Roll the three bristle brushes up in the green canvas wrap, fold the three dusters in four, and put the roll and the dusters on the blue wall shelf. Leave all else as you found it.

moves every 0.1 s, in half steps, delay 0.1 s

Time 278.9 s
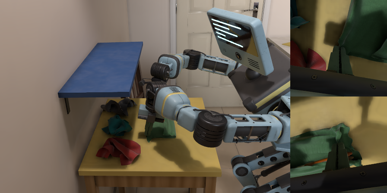C525 R506667564490599500508500600002e558621625 L494669518479598501597521493002e545621451

R490490504500500506500
hold
R498498502
hold
hold
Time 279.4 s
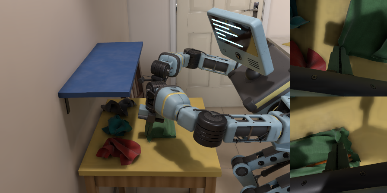C525 R505665565486599501508500600002e558619626 L494669518479598501598521493002e545621451

hold
R500490502 L502492500
R502478504502500504500 L506482502502500502500
R502466506502500506500e508474506 L512472502
R504460506500500508500 L518468501500500504500
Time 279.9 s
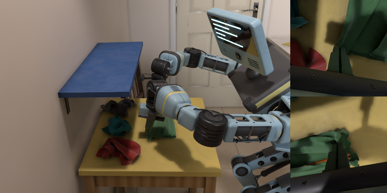C525 R505661566484599502508500600002e559616626 L495666518478598502597522493002e546620450

R506460508500500508500 L526466501
R512462506500500506500 L532466501
R524468505 L540466500
R536472505 L544470500500500498500e508480488
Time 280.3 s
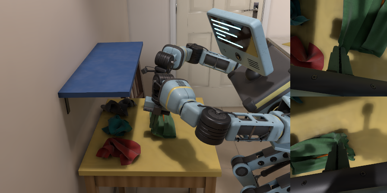C525 R508653567480598502508500600002e561612629 L502658518477597502597523493002e547616448

R546480502 L548476500500500496500e510482488
R552486500 L550482500500500496500e509484486
R552496500 L548494500
R550502502 L546502500500500498500
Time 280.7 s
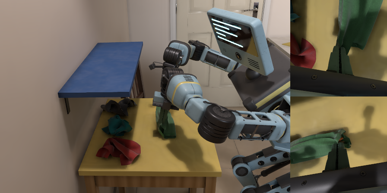C525 R518649567479598502508500600002e564610633 L513655518478598502597522493002e549613445

R550510502 L546508500
R550516500 L544512500
R548520498 L542516500
R546522498 L538518498
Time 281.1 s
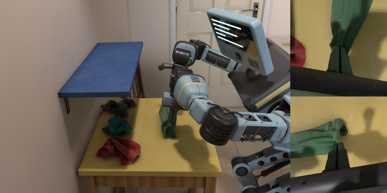C525 R528652567480598502508500600002e566610637 L521656518479598502597521493002e550614443

R544526498500500500500 L532522499
R538530496 L526522499
R532532497 L522522499e502502494
R524532499 L516520497
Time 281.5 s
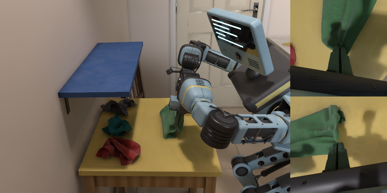C525 R537658567479598502508500600002e567613640 L528661518479598502598521493002e550616441

R518524499e502504506 L510516500
R512516500 L506512500
hold
L500502500
